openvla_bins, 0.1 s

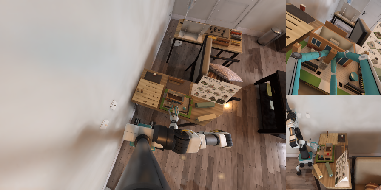R 370 136 1110, 26 -68 68, 96 27 -10, 10, tips 0 -19 199, 6 5 197, -7 4 196. Base. Camera 1212, -1 -36 -93

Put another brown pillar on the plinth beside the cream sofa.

128 128 128 128 128 128 10 128 128 128 128 128 128 128 128 128 128 128 128
